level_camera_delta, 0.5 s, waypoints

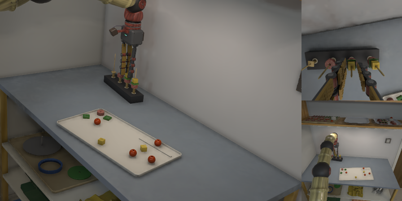R -21 591 1629, 0 100 0, 53 0 -85, 27. Base. Camera 691, 5 40 92, 99 -12 0

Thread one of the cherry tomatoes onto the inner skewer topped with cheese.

R499490500500500500500 B500500500
